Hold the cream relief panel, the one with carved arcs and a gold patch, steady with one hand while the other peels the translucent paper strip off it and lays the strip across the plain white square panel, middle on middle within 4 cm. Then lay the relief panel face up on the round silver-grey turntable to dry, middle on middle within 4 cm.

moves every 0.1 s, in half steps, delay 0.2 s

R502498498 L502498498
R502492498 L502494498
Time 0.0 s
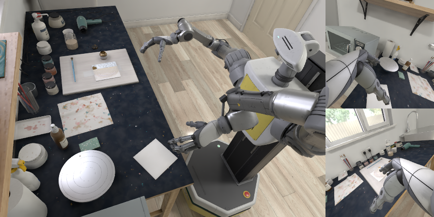C550 R497685500454561436418498557104t509490633i525612635m507613635r489613631e612698548 L531668361434563541553501585104t509510633i525388635m506387635r489387631e593573312

R502480500e500484500 L504482500e498484502
R504464500e502468498 L504466500e494466504
R504452498e500456500 L502452498e498456502
R502444498e496450504 L502446498e508454496
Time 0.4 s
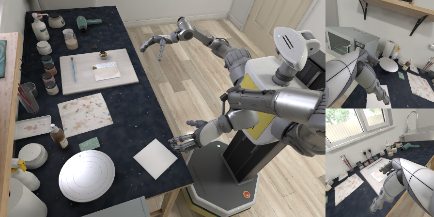C550 R497682501454561436418498557104t509490633i525612635m507613635r489613631e611696548 L531665362434563541553501585104t509510633i525388635m506387635r489387631e593572312

R502446498e496452504 L502448498e508454498
R502452498e498456500 L504452498e502456500
R502454500e500458500 L504454500e498456500
R502456500e500458500 L502456500e496458502
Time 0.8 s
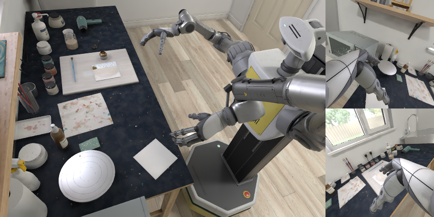C550 R497671500454561436418498557104t509490633i525612635m507613635r489613631e611686548 L531654361434563541553501585104t509510633i525388635m506387635r489387631e594562311

R504458498e502458500 L502460498e496460504
R504466498e504464498 L502466498e488464504
R502478498e504478496 L504480498e484476506
hold
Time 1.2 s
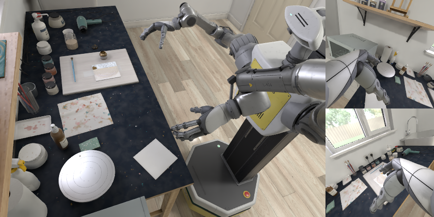C550 R497662500454561436418498557104t509490633i525612635m507613635r489613631e611677548 L531645361434563541553501585104t509510633i525388635m506387635r489387631e594552311

R502498500 L502500500
hold
hold
R504496498
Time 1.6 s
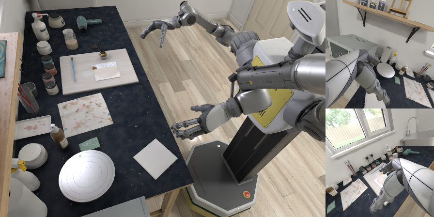C550 R497661500454561436418498557104t509490633i525612635m507613635r489613631e612674548 L531644362434563541553501585104t509510633i525388635m506387635r489387631e592549312

R502496498498500502500
R496490498490502504500
R486482496476506506500e490516492
R474472496460508509500e484526488
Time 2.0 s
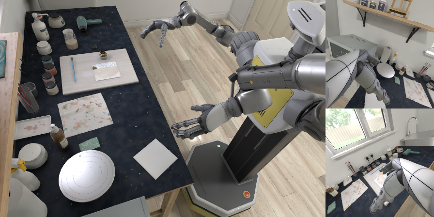C550 R497660500453559435418498557104t509490633i525612635m507613635r489613631e612674548 L531644362434563541553501585104t509510633i525388635m506387635r489387631e592549312

R464460498444512513500e478540480
R456448503426514517500e470554470
R450440511408514519500e462564460
R444434525394514521500e451572451
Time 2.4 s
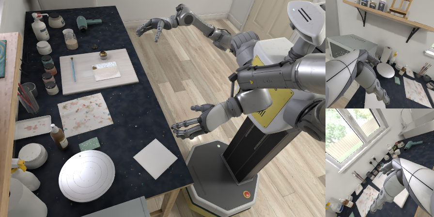C550 R490652500445531423422512561104t509490633i525612635m507613635r489613631e608680545 L531644362434563541553501585104t509510633i525388635m506387635r489387631e592549312

R438436539380512522500e441576439
R435444553366508520500e429578427
R431460563354502520500e419576415
R425484569344498522500e409574401
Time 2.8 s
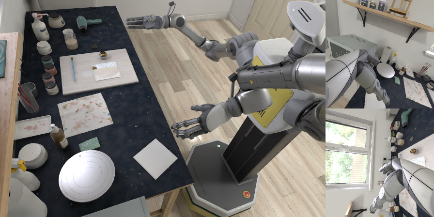C550 R476636506439459432422547543104t509490633i525612635m506613635r489613631e598694535 L531644362434563541553501585104t509510633i525388635m506387635r489387631e593549312

R415514567336494522500e401564389
R405544553332488524500e392552377
R396570525334484526500e388534369
R388578509336484528500e384512375
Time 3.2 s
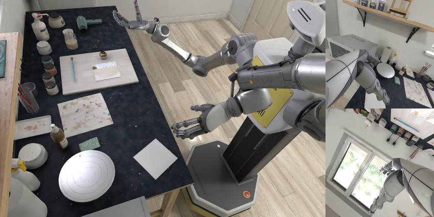C550 R459633524450414513414546477104t509490633i525612635m506613635r489613631e579709515 L531644362434563541553501585104t509510633i525388635m506387635r489387631e593549312

R390572517344490532500e383482397
R386592539344494528500e385458423
R387616543342498526500e391444443
R392632519344506524500e397436449
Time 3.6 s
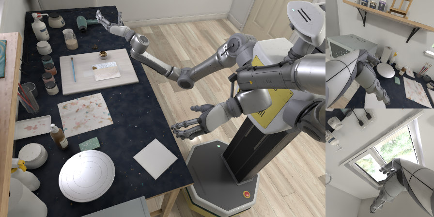C550 R435651532459469586416476452104t509490633i525612635m506613635r489613631e554712488 L531644361434563541553501585104t509510633i525388635m506387635r489387631e592549312

R404632483352514520500e405430451
R419622451362520516500e415426451
R435606429376524510500e425426453
R451588417390528503500e435428459 L504498498
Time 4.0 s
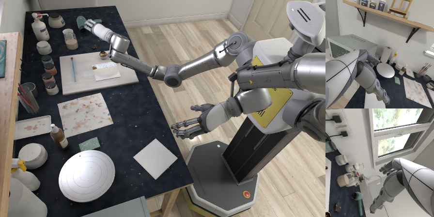C550 R413684534462559571424436512104t509490633i525612635m506613635r489613631e533699477 L531644362434563541553501585104t509510633i525388635m506387635r489387631e593549312

R467572412404530499500e444432465
R479552414420528497500e454438471
R487538422436526493500e466442474
R495526434452522493500e470452480
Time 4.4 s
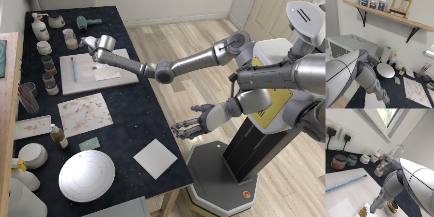C550 R403704514469594517435466568104t509490633i525612635m506613635r489613631e519685468 L531644361434563541553501585104t509510633i525388635m506387635r489387631e593549312

R499514450466516492500e478462486
R502506468478510494500e484472494
R502500486490504498500
hold
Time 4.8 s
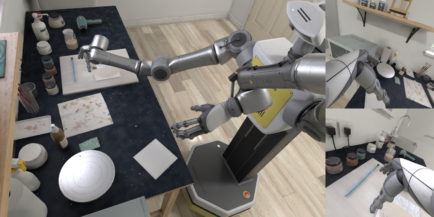C550 R401710500474596489446495584104t509490633i525612635m506613635r489613631e514676463 L531644361434563541553501585104t509510633i525388635m506387635r489387631e593549312

hold
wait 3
R508494498
R508492498
hold
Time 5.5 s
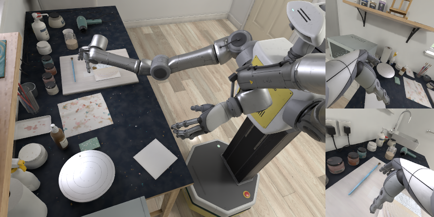C550 R401711499474596487446497584104t509490633i525612635m506613635r489613631e513675463 L531644361434563541553501585104t509510633i525388635m506387635r489387631e593549312

hold
hold
R504504498t500502501i500498501m500497500r500498500
R506514496t501505501i500495501m500495500r500495500
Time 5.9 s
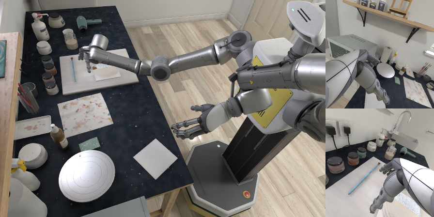C550 R402710499474596487446497584104t509490633i525612635m506613635r489613631e513676463 L531644361434563541553501585104t509510633i525388635m506387635r489387631e593549312

R508528494t501505500i500496500m500495500r500495500
R508536494m500496500r500496500
R508538494t500501500
R506532496
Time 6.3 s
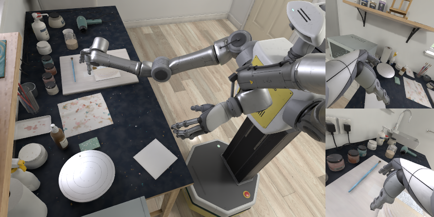C550 R402715498474596487446497584094t510495634i524604637m506608635r489608631e514677463 L531644361434563541553501585104t509510633i525388635m506387635r489387631e593549312

R504526498t500503501i500508498
R504522498t500508501i500505499m500498500
R504516498t500500499i500505499m501500500
R504510498t500497499i500499499m500501500
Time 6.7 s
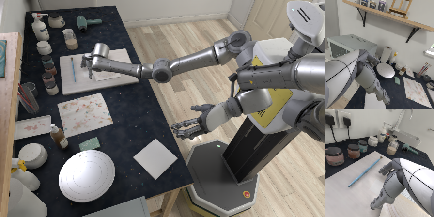C550 R403722498474596487446497584093t510497634i524607636m506606635r489607631e515679463 L531644361434563541553501585104t509510633i525388635m506387635r489387631e593549312

Rm500501500
hold
R502498500i501503498
Ri501504498
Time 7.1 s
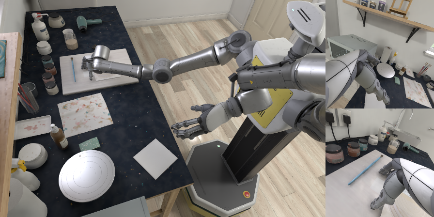C550 R403725498474596487446497584092t510496633i524604637m507606635r489607631e516680463 L531644361434563541553501585104t509510633i525388635m506387635r489387631e593549312

hold
Ri500506498
R504498498
hold
R504500498
Ri501505498
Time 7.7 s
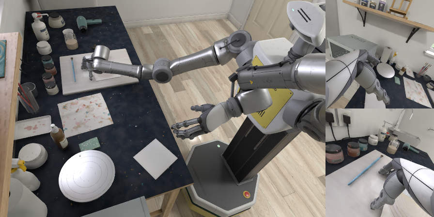C550 R403725498474596487446497584093t510496633i524604637m507606635r489607631e516680463 L531644361434563541553501585104t509510633i525388635m506387635r489387631e593549312

Ri501505498
hold
Ri500505498
Ri500505498
hold
Rt500500501
hold
R506500500i500507498
R512500502t500499499i500503498
R518500506
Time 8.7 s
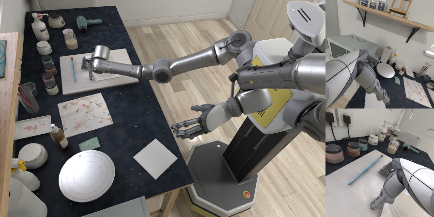C550 R403725498474596487446497584092t510496634i524604637m507606635r489607631e516680463 L531644361434563541553501585104t509510633i525388635m506387635r489387631e593549312

R526500510
R536500512
R544500515
R552500517t500501501i501508498
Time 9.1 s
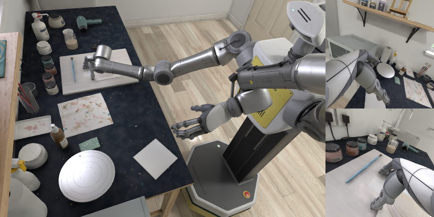C550 R406725499474596487446497584093t510496633i524603637m507606635r489607631e518684463 L531644361434563541553501585104t509510633i525388635m506387635r489387631e593549312

R560500521t500506501i501507498m500498500
R564500523t500511501i500502499m500497500
R566500523500502498500t500516501i500495501m500496500
R566500523t500510501
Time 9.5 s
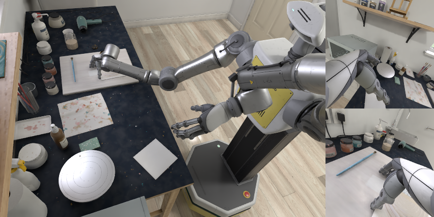C550 R416725503474596487446497584094t510497634i525608636m507606635r489607631e526694463 L531644361434563541553501585104t509510633i525388635m506387635r489387631e593549312

R566502525t499495500i500501500m500502500
R566502523t498489499i500503499
R568502523
R566502523500502498500t499494499
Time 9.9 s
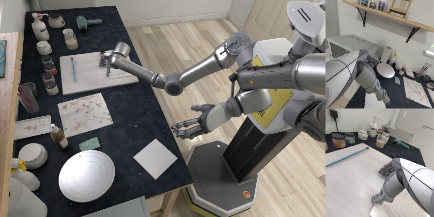C550 R429724508474596487447498585079t512509635i525605637m507603635r489607631e535703464 L531644361434563541553501585104t509510633i525388635m506387635r489387631e593549312

R566500523t499497499m500501500
R562500523
R558500521
R552500517500502500500
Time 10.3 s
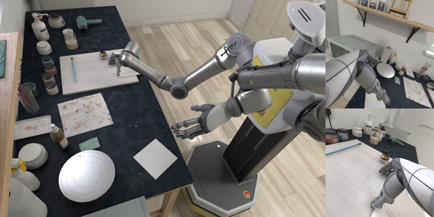C550 R443725513474596487448498585092t510498634i525607636m507605635r489607631e544710465 L531644361434563541553501585104t509510633i525388635m506387635r489387631e593549312

R546498515
R534496512i500501500
R524492508
R516488504
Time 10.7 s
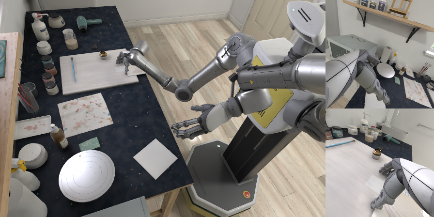C550 R454725517474596487449497586093t510497634i525607636m507606635r489607631e551715465 L531644361434563541553501585104t509510633i525388635m506387635r489387631e593549312

R508484502
R504484500t500499500i500498499
R502486500
R502488500t500499500
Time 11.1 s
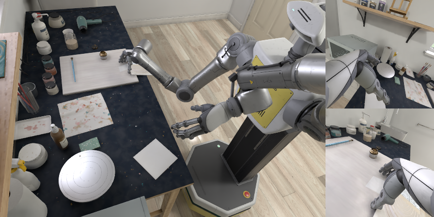C550 R457723518474596487449498586093t510497634i525608636m507606635r489607631e552715466 L531644361434563541553501585104t509510633i525388635m506387635r489387631e593549312

hold
hold
R502496498
hold
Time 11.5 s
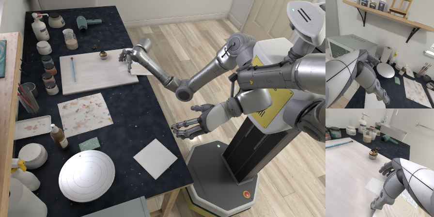C550 R457721518474596487449498586094t510496634i525606635m507606635r489607631e551715466 L531644361434563541553501585104t509510633i525388635m506387635r489387631e593549312

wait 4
R502498500
hold
hold
hold
R502488498t501504500i500495500m500496500r500496500
R504480498t501507500i500491500m500493500r500493500
R510470500502496502500t502510500i500489500m500490500r500490500
R516466500506494506500t502510500i500489500m500490500r500490500
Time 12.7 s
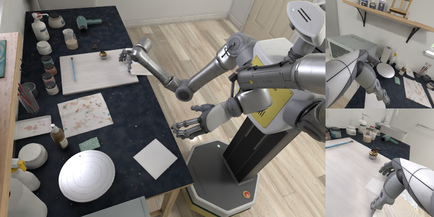C550 R457720518474596487449498586091t510497634i525605635m507605635r489606631e551715466 L531644361434563541553501585104t509510633i525388635m506387635r489387631e593549312

R528472500512490512500t502511500i500489500m500489500r500490500e536520508
R542482499516486516500t502511500i500489500m500489500r500490500e570534523
R552492499518482520500t502510500i500494500m500489500r500489500e601542545
R556498501520480524500t500503500i500495500m500495500r500495500e623540558
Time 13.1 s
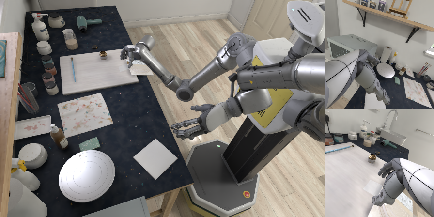C550 R460715518470595491445491583065t512510634i525590635m507592635r489593631e554716467 L531644361434563541553501585104t509510633i525388635m506387635r489387631e593549312

R558502501520478524500t500502500m500497500r500496500e629532554
R558502499520478524500t500499500i500500501r500498500e633522554
R558502497520478524500t500508500i500496500m500497500e622516530
R558502499520478526500t500501500i500499500m500499500e612512503
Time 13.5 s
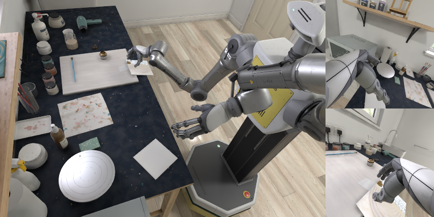C550 R471714519457590500437470572049t513518634i525582635m507583635r489584631e578724478 L531644362434563541553501585104t509510633i525388635m506387635r489387631e593549312

R558502501520480526500t500502500i500498500m500499500e610504499
R558502501520480524500t500499500i500501500m500501500e610496505
R558504501520478524500
R558504503520478526500
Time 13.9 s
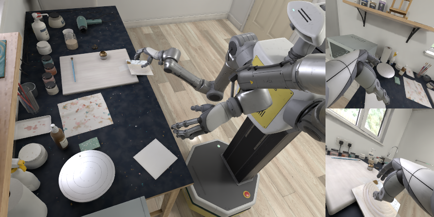C550 R482714519441581506435448555044t514521634i525581635m507581635r489582631e603727481 L531644361434563541553501585104t509510633i525388635m506387635r489387631e593549312

R558504503520478526500
R558504501522478524500
R556504503522480524500
R556506503520480524500
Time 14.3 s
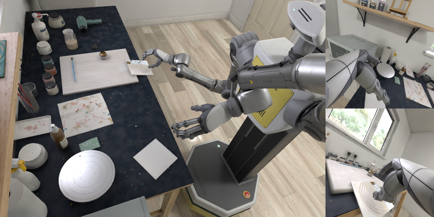C550 R494714520427568507438430535044t514521634i525581635m507582635r489582631e626723484 L531644361434563541553501585104t509510633i525388635m506387635r489387631e592549312

R554506503520478524500
R552510503520480526500
R544518499516488526500
R534528494514496528500
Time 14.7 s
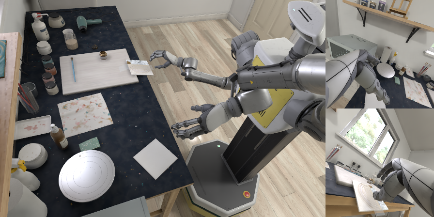C550 R505714520416553506448416514045t514521634i525581635m507582635r489582631e642716489 L531644361434563541553501585104t509510633i525388635m506387635r489387631e592549312

R520538488510506530500
R510548484508514532500
R506554480506518532500
R504554478504518532500e455528443
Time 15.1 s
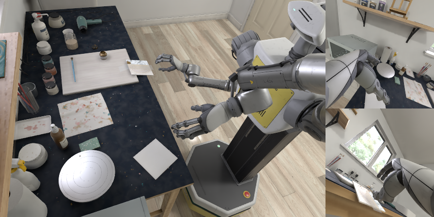C550 R512719520406534508466406502045t514521634i525581635m507582635r489582631e645716483 L531644361434563541553501585104t509510633i525388635m506387635r489387631e592549312

R502552480504516530500e458520471
R502546484502516526500e460516487
R502534488502512520500e468512494
R500520492502508512500e478508500
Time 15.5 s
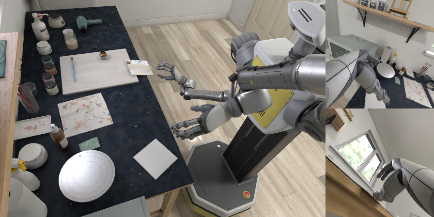C550 R513729516403511521489401501045t514521634i525581635m507582635r489582631e636722471 L531644361434563541553501585104t509510633i525388635m506387635r489387631e592549312

R500508496
hold
R502500498500500500500
hold
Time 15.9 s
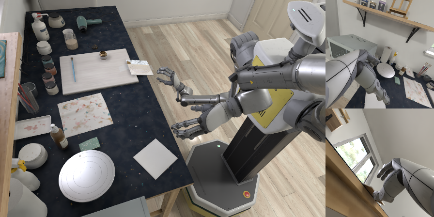C550 R513734514404500528500400500045t514521634i525581635m507582635r489582631e632724470 L531644361434563541553501585104t509510633i525388635m506387635r489387631e593549312

hold
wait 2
R502498502
hold
hold
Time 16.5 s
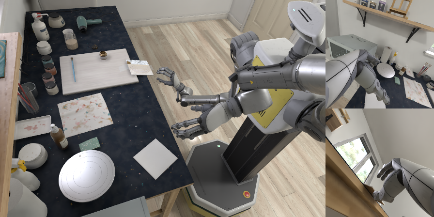C550 R513734514404500528499400500045t514521634i525581635m507582635r489582631e632724470 L531644361434563541553501585104t509510633i525388635m506387635r489387631e593549312

R500500500
hold
hold
Lm500501500
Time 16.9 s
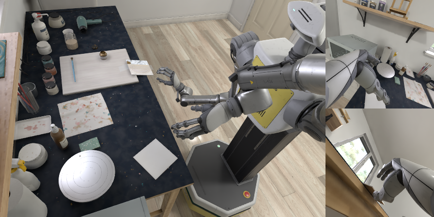C550 R512735515404501528499400500045t514521634i525581635m507582635r489582631e631724470 L531644361434563541553501585104t509510633i525388635m506387635r489387631e593549312

Li497500500m499516499r500509501
Li494500500m498543486r499540495
Li493500500m500558461r500566467
Li495500500m501544450r500554446
Li497500500m502520463r502525452
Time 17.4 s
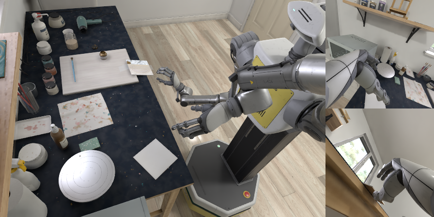C550 R512735515404501528499400500045t514521634i525581635m507582635r489582631e631724470 L531644361434563541553501585089t509510633i520388635m505421627r488416630e593549312

Lr501504474
Lm500501495
Lm500500498r500500496
hold
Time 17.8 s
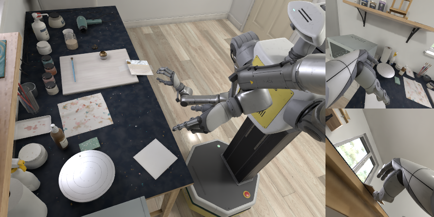C550 R512735515404501528499400500045t514521634i525581635m507582635r489582631e631724470 L531644361434563541553501585073t509510633i516389635m506453582r489457574e593549312

L502504498502496498500
L504514494506490492500
L504524492512482488500
L506534490516476482500
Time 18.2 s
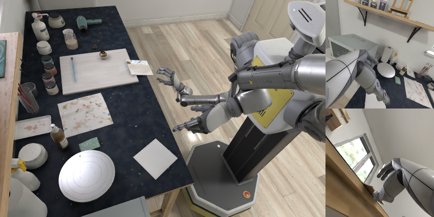C550 R512735515404500528499400500045t514521634i525581635m507582635r489582631e631724470 L531645361434563540551500586073t509510633i516389635m506453580r489457572e592549312

L508546490520470476500
L512554494524462470500e462538484
L520560500530454466500e456546483
L526564506533450460500
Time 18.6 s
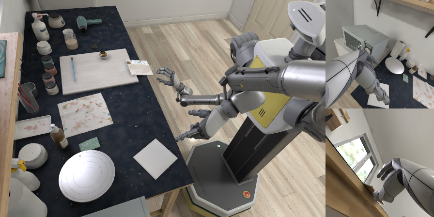C550 R512735515404501528499400500045t514521634i525581635m507582635r489582631e631724470 L533653359436568535532481593073t509510633i516389635m506453580r489457572e587553311

L532566518535444456500
L536564532537438452500
L539558546541434445500
L539548560543430441500
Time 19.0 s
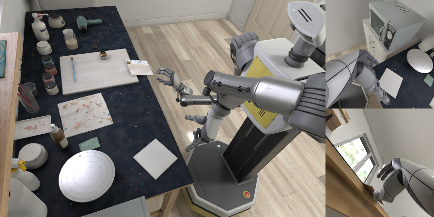C550 R512735514404501528499400500045t514521634i525581635m507582635r489582631e631724470 L539668361445578529484456588073t509510633i516389635m506453580r489457572e577564308

L535534574543426439500
L523520586543424435500
L509504592545424433500e462600474
L491490592545424431500e470602472
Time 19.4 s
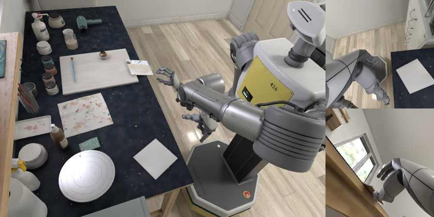C550 R512735515404501528499400500045t514521634i525581635m507582635r489582631e631724470 L547678375466589530424455548073t509510633i516389635m506453580r489457572e566580304

L471478590545422429500e474608476
L449468581545424427500e480612476
L429464567543428429500e486612478
L411464549543432431500e492606482
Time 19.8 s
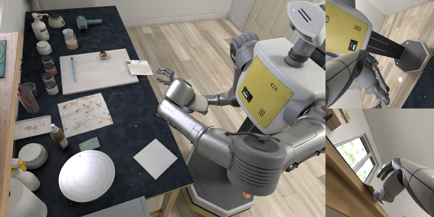C550 R512735515404501528499400500045t514521634i525581635m507582635r489582631e631724470 L544675396491589546401498486073t509510633i516389635m506453580r489457572e559601301

L398468529541434431500e498602484
L392474509541440435500e500596488
L390484491539444440500e508592488
L394494479535450446500e510586492
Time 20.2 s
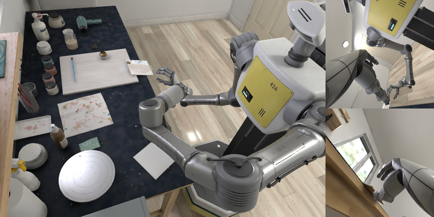C550 R512735515404501528499400500045t514521634i525581635m507582635r489582631e631724470 L524667406506572569432554450073t509510633i516389635m506453580r489457572e556622298

L404502471531456452500e512576494
L416508465529462460500e512564496
L430512463526468466500e510556498
L444510467520474472500e510544498
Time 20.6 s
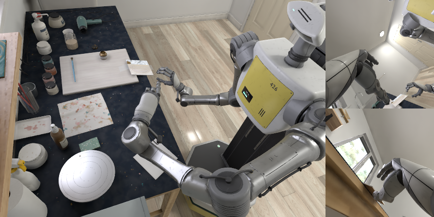C550 R512735515404501528499400500045t514521634i525581635m507582635r489582631e631724470 L502665402505551586478585451073t509510633i516389635m506453580r489457572e557639297

L460510473514480480500e508530498
L476506482510488488500e504520502
L490502492504494496500e502514502
Le502506500
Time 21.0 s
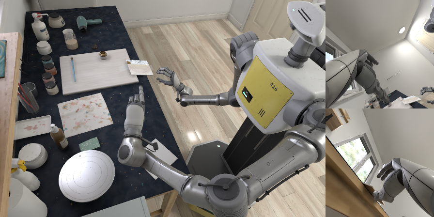C550 R512735515404501528499400500045t514521634i525581635m507582635r489582631e631724470 L490667395499538592503592462073t509510633i516389635m506453580r489457572e559648297

hold
hold
hold
hold
L504498498
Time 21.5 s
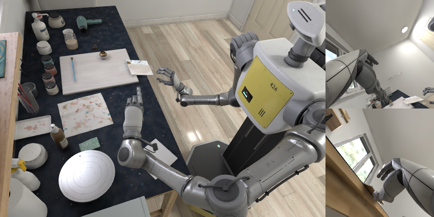C550 R512735515404501528499400500045t514521634i525581635m507582635r489582631e631724470 L489667395497538593504593463073t509510633i516389635m506453580r489457572e559649297

L506496498
hold
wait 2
R498496500t500503500i500497500m500496500r500496500
R492496500t501504500i500495500m500495500r500495500
